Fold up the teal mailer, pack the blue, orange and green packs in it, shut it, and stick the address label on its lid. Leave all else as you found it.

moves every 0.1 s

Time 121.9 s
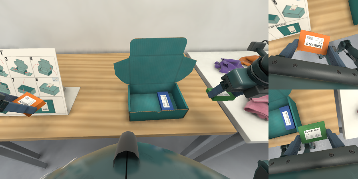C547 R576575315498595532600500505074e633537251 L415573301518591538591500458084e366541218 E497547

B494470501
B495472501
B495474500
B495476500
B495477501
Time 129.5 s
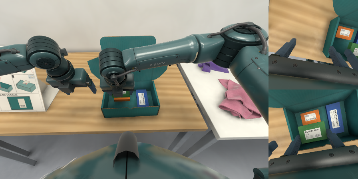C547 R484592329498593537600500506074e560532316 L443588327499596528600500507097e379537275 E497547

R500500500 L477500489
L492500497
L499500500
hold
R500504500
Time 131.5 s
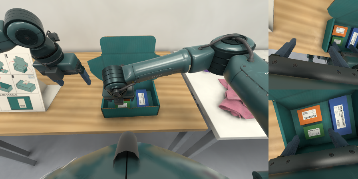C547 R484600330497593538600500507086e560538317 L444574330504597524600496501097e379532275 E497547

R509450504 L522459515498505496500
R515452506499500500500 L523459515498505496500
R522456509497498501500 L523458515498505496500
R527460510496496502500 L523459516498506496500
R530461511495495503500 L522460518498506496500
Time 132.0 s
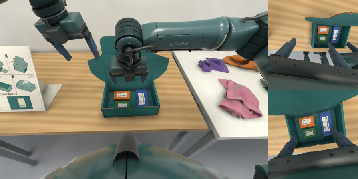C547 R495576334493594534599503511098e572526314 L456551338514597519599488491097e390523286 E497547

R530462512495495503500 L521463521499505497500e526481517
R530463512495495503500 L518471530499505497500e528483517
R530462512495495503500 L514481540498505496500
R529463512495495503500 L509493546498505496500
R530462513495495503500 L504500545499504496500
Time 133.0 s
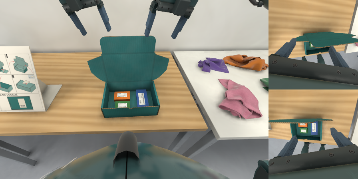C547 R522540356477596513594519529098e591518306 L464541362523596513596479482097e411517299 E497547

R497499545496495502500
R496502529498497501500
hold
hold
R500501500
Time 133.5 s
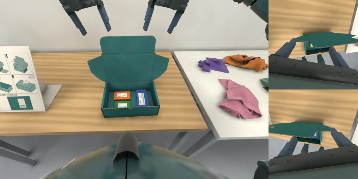C547 R521541365475596510592521532098e582518310 L464541362523596513596480482097e411517299 E497547

hold
hold
hold
R499501501
hold
hold
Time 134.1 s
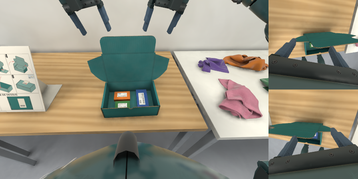C547 R521541366475596510593521532098e582518310 L464541362523596513596480482097e411517299 E497547

hold
R500511495 L501512494
R501521488 L501522487
R502519478 L501519478
R502511470 L502509470e478504488
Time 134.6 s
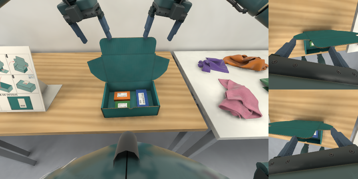C546 R521546359474596511592522532098e587521309 L464546355524596514596479481097e405521298 E497547

R502515467 L502511467e479503487
R502519469e521506490 L502515469
R502525472 L502522472
R502530477 L501526476
R501532484499500498500 L501528484
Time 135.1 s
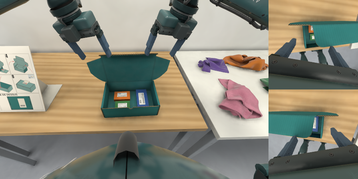C547 R522555343474596510592522532098e599525304 L465555340524596514596479481097e395524291 E497547

R501530491 L500527491
R501527500 L500524500
R500523507 L499520506
R500515507 L500512506
hold
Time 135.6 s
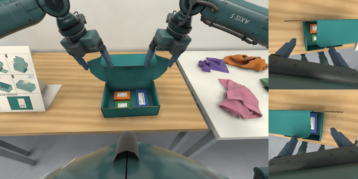C547 R522565344474596510592522532098e601531303 L465565340523596513596479482097e393530290 E497547

hold
R500501501500500499500 L500500500
L500499501
L500490501
L500482503500501499504
L500484511498505498500
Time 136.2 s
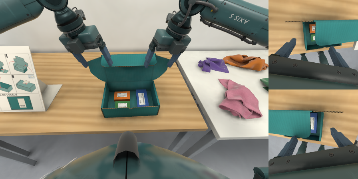C547 R522565344474596510592521532098e600531303 L465561341524596513596479481099e394528291 E497547

L500490519497509497500
L500493523496511497500
L500494523497510497500
L501501525498507498500e516497510
R500499500 L501510525e515501510
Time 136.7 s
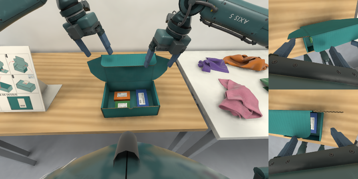C547 R522565344474596510592521532098e601531303 L465558352530595503590473467101e401528297 E497547

R500491501 L501516516e507506505
R500483504500499500503 L500520504
R499484511498496501500 L500514499
R498489519497492502500
R497493523496489503500
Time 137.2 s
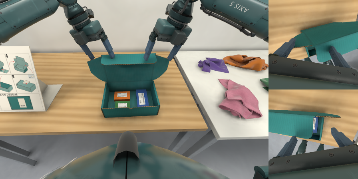C546 R522559348472596506590524537101e597529305 L466564356530595503590472467101e403530298 E497547

R497494523496489503500
R496501524
R496509524500498500500
R498517515
R500520504500501500492 L500502500500498500493
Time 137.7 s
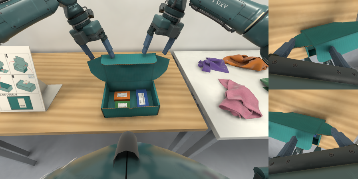C547 R520561359470595499585527546101e589530310 L466564356531595503590472467101e403530298 E497547

R501514498499506501500 L500502499499494500500
R501506497498511501500 L500502498499489500500
R502505497498513500500 L500501497498487500500
R501505497498513499489e507497496 L501501496498487500489
R500504497498513500500 L501501496498488499500
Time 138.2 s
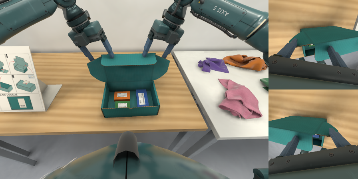C546 R519564358467594502590531531086e592532308 L466564354531595506594470484086e401531297 E497547

R501506496498512500500 L501502496498489498500
R500506495498512500500 L502502495498490498500
R499506495498512500486 L503502494498490498486
R497506496499512501500 L505502495499489497500
R498507496499513502500 L505503496500488496500
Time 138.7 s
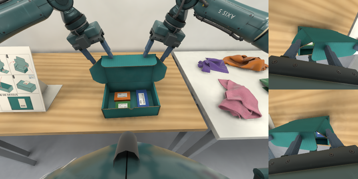C546 R518564355464593506593535513070e596532307 L467564352534593511594466502070e397531295 E497547

R498507497500513503500 L505503497500489496500
R497507497500513504484 L506503496501489495484
R495507496501514507500 L507503495502488492500
R496508495502514509500 L506504495504487490500
R497509495503514510500 L505505495504487490500
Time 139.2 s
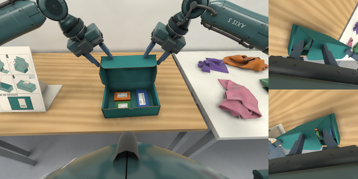C546 R516564352454587518588547494054e602535303 L470565350541588524587454520053e391534290 E497547

R496508494503514510506 L506504494505487489507
R498508492505513509500 L504505492506488489500e482506482
R500509490507512509500 L501505490508489490500
R501508488508511509500 L499504488509490491500
R502508487507510509500 L500504487509491492503
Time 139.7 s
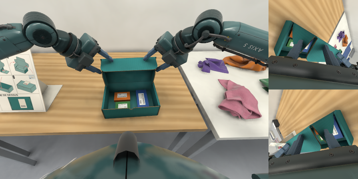C546 R516567348445574538574564482061e613540294 L471567345549575545571436529060e382538280 E497547

R502510486507504508500 L501507486509497493500
R502512485508497506500 L502509485509504495500
R501513484508493504500 L502509485509507496500
R501514483508493504504 L502510485509508496500
R501516483507493503500 L502512485508508497500
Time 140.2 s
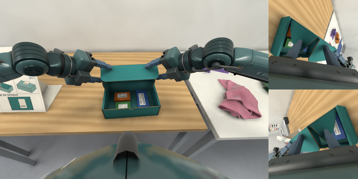C547 R517571339434560546566575496065e621545283 L471571336558561554565426514064e375544269 E497547

R500517483506492501500 L501514485507508499503
R500518484506491500500 L501515486507509500500
R500519485506491499500 L501516486507509500500
R500520486505490498500 L502516487506510501500
R499521487505489496500 L502517487505511503500
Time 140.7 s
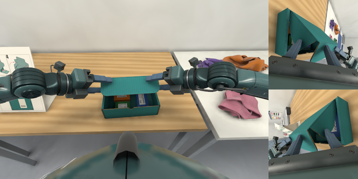C546 R517579331426553542563576516066e626548276 L472579328567554551566425493067e372547261 E497547

R499522488504488495500 L502519488505512504500
R499520489504488495500 L502517489504512504500
R500513493 L501511494502507503500
R500506497 L501504498
hold
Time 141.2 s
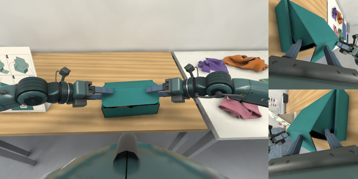C547 R517586327423554534564571531066e626549274 L473586324571555544568430479067e371548259 E497547

hold
R508483500499500499536
R515467501498502499500
R512470501494507497500
R505483501490511496500
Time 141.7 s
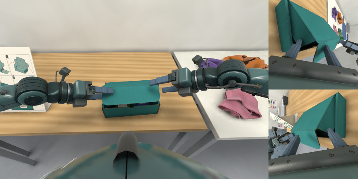C546 R522577327426558535567570524086e628545272 L473586324571555544568430479067e371548259 E497547

R500488501489513495500
R500489501489515495500e493489516 Le499500500
R500489501490515495500
R500489501490514495500
R499489501489514495500
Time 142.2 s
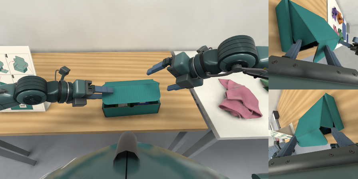C547 R522570327442572539576565492102e624539280 L473585324571555544568430479067e371547259 E497547

R497491502488514495500
R494492503489514495500
R493494503489514495500
R492496504489514495500
R491499505489514495500
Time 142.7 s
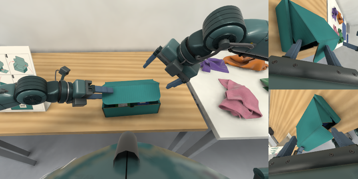C547 R519566328460585535575552460102e613533293 L473585324571555544568430479067e371547259 E497547

R490501505489514495500
R490502505489514495500
R491504504489514495500
R491505504490514495500
R492505504490514496500e477491513
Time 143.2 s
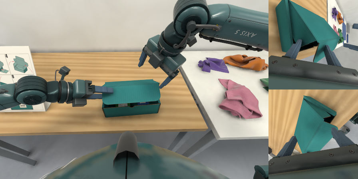C547 R514568331477594525565534432102e600528303 L473585324571555544568430479067e371547259 E497547

R492505504489514496500
R493506503489514495500
R493508503489514495500
R494509503489513495500
R495509502489514495500
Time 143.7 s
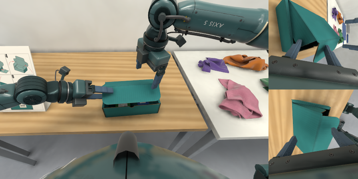C547 R510571332490599508547512412102e588526309 L473585324571555544568430479067e371547259 E497547

R496509501489514495500
R496510501490514495500
R497511501490514495500
R498511500489514496500
R499511500489513496500
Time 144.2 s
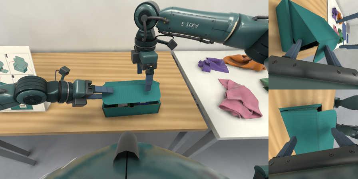C547 R508577333500599489522489403102e579528313 L473585324571555544568430479067e371547259 E497547

R498513500490512496500 L497499501
R497520500494508497500 L481492505
R496526500 L463485511499500501540
R497518499 L455488520495500504540
R499507500 L455494526491501507540
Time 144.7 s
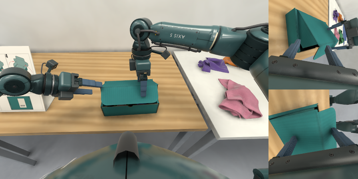C546 R506586332502598479510479403102e575533315 L460581328569559542570431481078e369543253 E497547

L457499530488502508532
L460502532487501508500e507496522
L473509536487501509500e513497535
L487518541487501509500e520498546
L503526542487501509500
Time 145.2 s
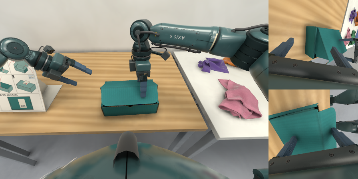C546 R506586332502598479510479403102e575533315 L443584346560576524579439495110e374542267 E497547

L515530540488501509500
L521531537488500510500
L522531536488500510500
L528529531488500509500
L536526525489501508500
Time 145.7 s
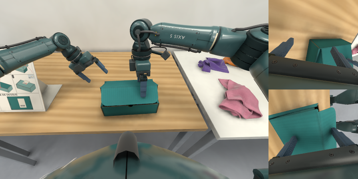C547 R506586332502598479510479403102e575533314 L453599366548588503588452506110e398545295 E497547

L544521515492500507500
L550516506496500505500e544502521
L553512500498500502500e537502515
L552510499e533504511
L549510496e528506507
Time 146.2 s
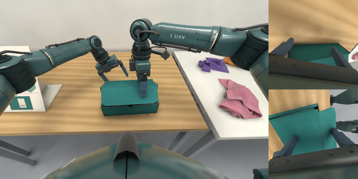C547 R506586332502598479510479403102e575533314 L479607369542591495591459509110e422547306 E497547

R500501500 L545509493e523505504
R500502500502500500500 L533506488e510501502
R500503500504500500489 L520504484
R500504502507500500500 L508501489
R500505505509499501482
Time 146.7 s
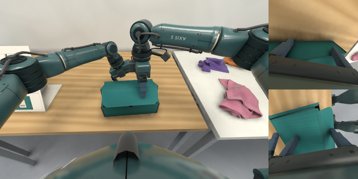C547 R506587332502599485510485402091e576533314 L494610364541591496591459509110e427548308 E497547

R500505507509500501500
R500505506508500501489
R500504507506500501500 L500500499
R500503507505500500493
R500502506
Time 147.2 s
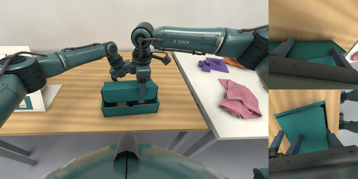C546 R506589335500600496511496401068e578532314 L494610364542591496591459510110e426548308 E497547

R500502506
R500502506502501500500
R500502505
hold
hold
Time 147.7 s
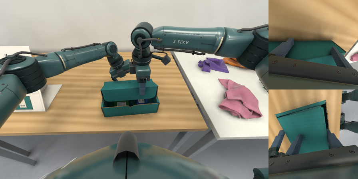C546 R506589336500600497510497401068e578532314 L494610365542591497591459510110e426548308 E497547

R499506503506500501500
R499511502511499501504
R500513500513499501500
R500513499512500501505e506498498
R501511498511501501500
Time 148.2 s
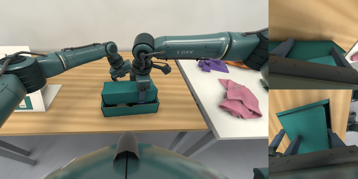C547 R506594334498599515511515402077e580532313 L494610364542591496591459510110e426548308 E497547

R501510496508500501534
R502508490501500500500
R502506485494500499500
R502508486490500499500
R501511491488500499500
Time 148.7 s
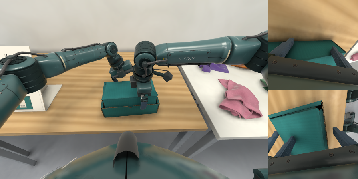C547 R506597329498599511511511401110e582533313 L494610364542591496591459510110e426548308 E497547

R501513495489500498500
R501513497491500498500
R500511498
R500509499497500500500
hold
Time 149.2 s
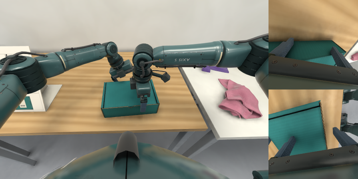C546 R506601329499600502511502401110e580537313 L494610364541591496591459509110e426548308 E497547

hold
hold
R509486495497501505460 L497481507501499499460
R520469490497501511460 L493461513502496497460
R533466485498501514460 L483453509503492494460
R541476480498501513460 L473459501505488491460
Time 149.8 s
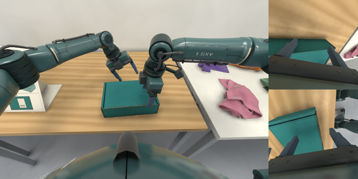C547 R514591325487599500510502401087e595535307 L491597367546589500588455514086e421543307 E497547

R545484479498502513460 L466463500506486489460e445489478
R546487478498502513460 L465465499506487488463e449490476
R548488478498501513460 L465466498506487488500
R546488479498501513468 L465467498505487488500
R545488480498501513500 L464466499505486488500
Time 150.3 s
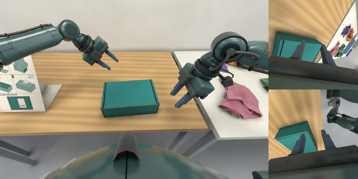C547 R540583314463593498507501400042e625538278 L472578366560576524571435528041e395539293 E497547

R541490481499501511500 L464466499506486488500
R524494488499500507500 L465466499506487489500
R508498496 L463467499506486489500e472496466
L463467499506486488500e475495466
L464466498506487488500
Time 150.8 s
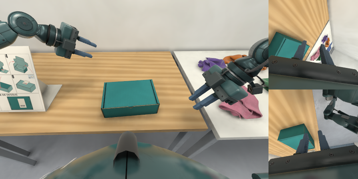C547 R551581309453588497506500400028e633539260 L452560365565558549546419535040e378537274 E497547

L465465498506487489500
R500500501 L465466499505486489500
L464467499506486488500
L464467499506487488500
L465467499506487489500
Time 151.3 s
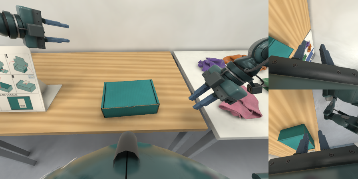C547 R551581309453588497506500400028e633539260 L433541364560537571518407533040e370537258 E497547

L465466499506487489500
L465466499506487489500
L467469499505487489500
L481481499503492493500
hold
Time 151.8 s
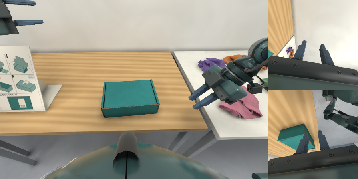C547 R551581309453588497506500400028e633539260 L416525363548520585494403526040e368537248 E497547

hold
L500501500
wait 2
R501500500
L500501500
hold
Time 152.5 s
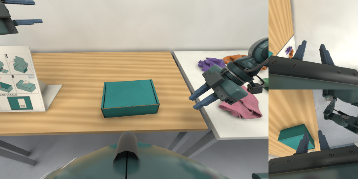C547 R551581309453588497506500400028e633539260 L416525363548520585494403526040e368537248 E497547

hold
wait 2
B500502500
B501504499
B501507499
B501509499
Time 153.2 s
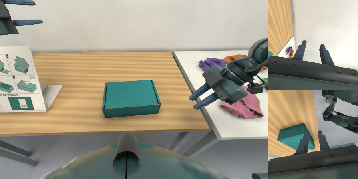C547 R551581309453588497506500400028e633539260 L416525363548520585494404526040e368537248 E497547

B501511499
B501513498
B502516498
B502518498
B502519498
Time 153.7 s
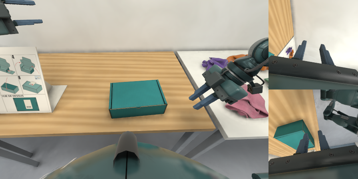C547 R551581309453588497506500400028e634539260 L416525363548520585494404526040e369537248 E497547

B502521497
B503523496
B503525496
B503527497
B503529497
